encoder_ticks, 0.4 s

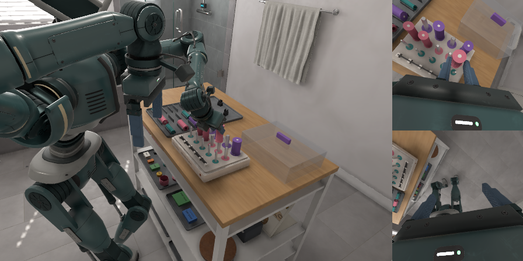R joints 147 52 -115 112 -51 98 -125, 349 -227 379, 0 0 -100, 0 -100 0, 110. L joints 104 14 -110 101 75 -103 145, 481 115 182, 37 53 -76, 86 -50 7, 28. Torso joints 407. Base. Camera 518 -667 662, -12 84 -53, 98 18 5
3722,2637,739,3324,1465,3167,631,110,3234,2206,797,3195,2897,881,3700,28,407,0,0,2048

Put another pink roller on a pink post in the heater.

3722,2637,740,3323,1466,3168,631,110,3224,2124,769,3114,2873,869,3634,0,407,0,0,2048
